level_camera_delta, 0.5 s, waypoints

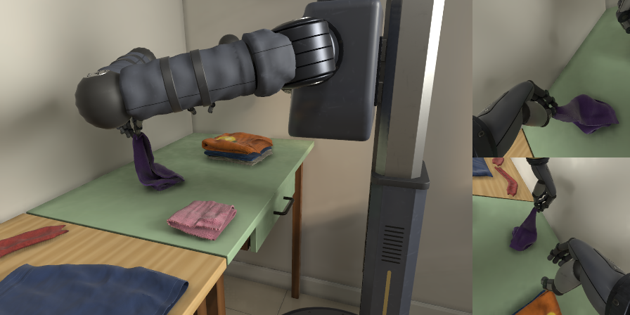R -121 195 1113, 0 100 -1, -98 0 -18, 38, tips 15 20 124, 21 73 125, 4 74 125, -13 74 122, -27 76 109. L -293 225 954, 0 100 0, 67 0 -74, 0, tips 15 -48 121, 22 -59 127, 3 -53 125, -12 -49 122, -28 -50 109. Base. Camera 1201, -1 31 95, 100 4 0

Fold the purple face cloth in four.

R491516488500502500501t500500500i500500500m500500500r500500500l500500500 L479530481500510500500t505470481i497526488m501510494r500499500l500500500 B500500500
